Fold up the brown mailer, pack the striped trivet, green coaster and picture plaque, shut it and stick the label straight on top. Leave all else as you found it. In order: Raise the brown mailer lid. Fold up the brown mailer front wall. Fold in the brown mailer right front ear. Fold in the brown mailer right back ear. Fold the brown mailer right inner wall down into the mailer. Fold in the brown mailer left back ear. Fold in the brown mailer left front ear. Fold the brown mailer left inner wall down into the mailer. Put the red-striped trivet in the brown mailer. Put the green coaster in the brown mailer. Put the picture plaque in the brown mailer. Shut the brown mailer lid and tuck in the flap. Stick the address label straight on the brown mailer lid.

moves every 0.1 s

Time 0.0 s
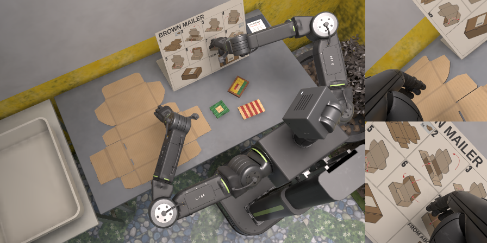C569 R546780434500600500446500584080t513490603i518589604m503590605r489590602l476588586e634724425 L494786361500600500554500416081t513510603i518411604m503410605r489410602l476412586e492752267

R501499500 L501499500
R501498500 L501498500
R501494500e499495500 L501494500e500494501
R502488499e500489500 L502488499e500488501
R502482499e500482500 L502481499e500481500
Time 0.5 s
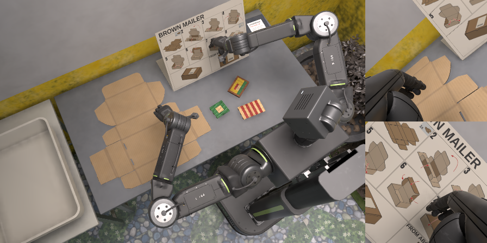C569 R546778435500600500446500584080t513490603i518589604m503590605r489590602l476588586e634722425 L494784361500600500554500416081t513510603i518411604m503410605r489410602l476412586e492750268

R502476499e500479500 L502476499e500477501
R501471500e500476500 L501471500e499475502
R501471500e500475500 L501470500e499474502
R501472500e500474500 L501471500e499473501
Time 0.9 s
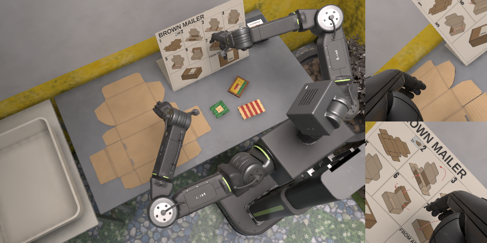C569 R546770434500600500446500584080t513490603i518589604m503590605r489590602l476588586e634714425 L494776361500600500554500416081t513510603i518411604m503410605r489410602l476412586e492742268

R501473500e499475500 L502473500e500473501
R502474500e499475500 L502474500e500474501
R502474499e500475500 L502474500e500474501
R502475499e499476500 L501475499e500475501
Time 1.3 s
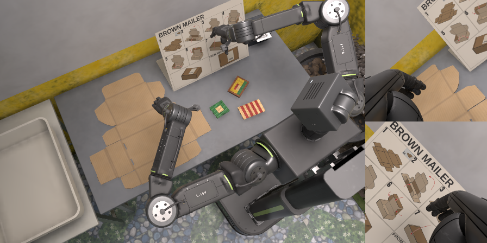C569 R546759435500600500446500584080t513490603i518589604m503590605r489590602l476588586e635704425 L494765361500600500554500416081t513510603i518411604m503410605r489410602l476412586e492733268

R501475500e499476500 L501474499e500475501
R501476500e499477500 L501475499e500475501
R501476500e499478500 L501477500e500476501
R502477499e499479501 L502478500e500477501
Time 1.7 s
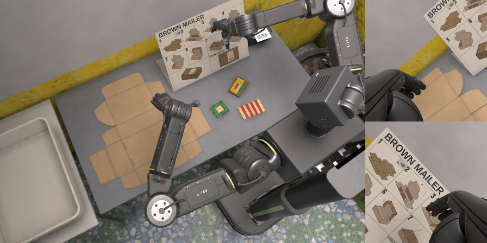C569 R546751435500600500446500584080t513490603i518589604m503590605r489590602l476588586e634696425 L494756361500600500554500416081t513510603i518411604m503410605r489410602l476412586e492724268

R502476499e499477501 L502476500e499476501
R502474500e499475500 L502473500e500474501
R501475500e499476500 L501475499e500474501
R501475500e499476500 L501475499e500475501
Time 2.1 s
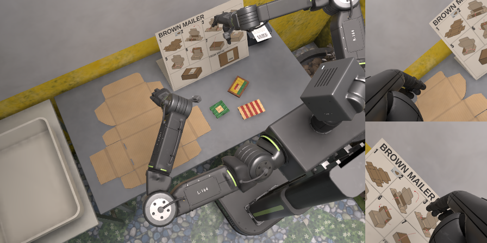C569 R546742435500600500446500584080t513490603i518589604m503590605r489590602l476588586e635687425 L494748361500600500554500416081t513510603i518411604m503410605r489410602l476412586e492715268

R501476499e499476500 L501475500e500475501
R502475500e499476500 L502475500e499475501
R502476500e500477500 L502475500e500475501
R502476500e500478501 L502476499e500476501
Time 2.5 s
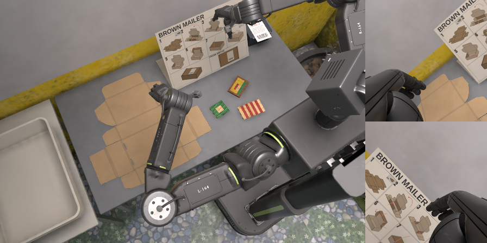C569 R546734435500600500446500584080t513490603i518589604m503590605r489590602l476588586e635678425 L494740361500600500554500416081t513510603i518411604m503410605r489410602l476412586e492707268

R502480499e499479501 L502479500e500476500
R501485499e498482501 L501485500e500480500
hold
L501497499
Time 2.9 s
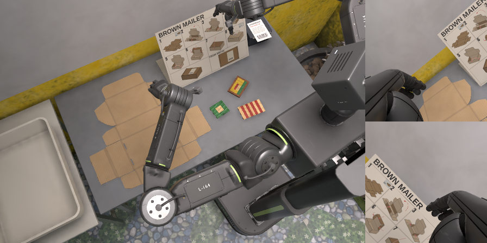C569 R546728434500600500446500584080t513490603i518589604m503590605r489590602l476588586e634672425 L494733361500600500554500416081t513510603i518411604m503410605r489410602l476412586e492700267

hold
R502498500
hold
hold
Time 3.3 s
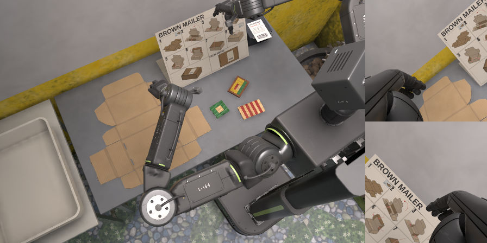C569 R546728435500600500446500584080t513490603i518589604m503590605r489590602l476588586e634672425 L494733361500600500554500416081t513510603i518411604m503410605r489410602l476412586e492700267

hold
B499503500
B498510501
B495518503
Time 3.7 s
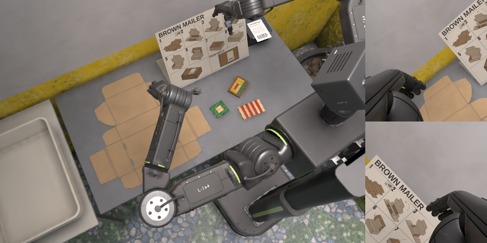C569 R545728433500600500446500584080t513490603i518589604m503590605r489590602l476588586e633671424 L493733360500600500554500416081t513510603i518411604m503410605r489410602l476412586e491700266

B493526504
B491533505
B490540505
B488545506
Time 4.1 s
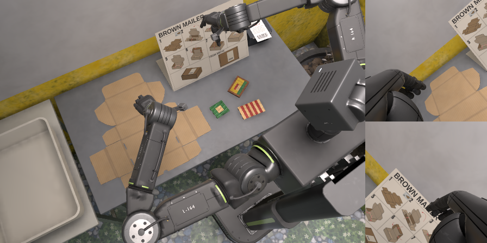C569 R532727419500600500444500583080t513490603i518589604m503590605r489590602l476588586e622671413 L481733345500600500556500417081t513510603i518411604m503410605r489410602l476412586e482700253

L500499499 B487550507
B486555508
B485558508
B484559508
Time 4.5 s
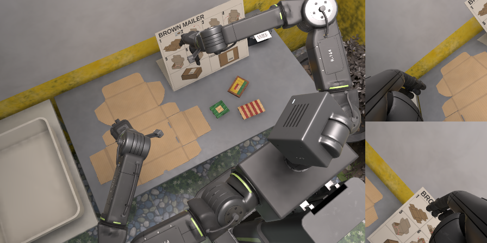C569 R512728399500600500442500582080t513490603i518589604m503590605r489590602l476588586e603671396 L463733323500600500558500418081t513510603i518411604m503410605r489410602l476412586e467700232

B484560508
B484560508
B485559508
B485556508
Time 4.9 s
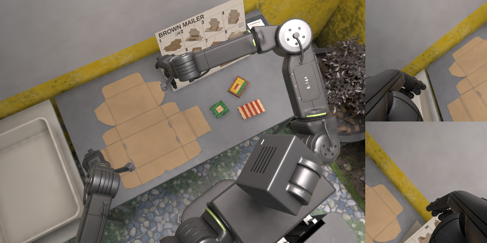C569 R492727376500600500440500580080t513490603i518589604m503590605r489590602l476588586e583671375 L444733299500600500560500420081t513510603i518411604m503410605r489410602l476412586e451700208

B486553507
B487548507
B489542506
B491536505
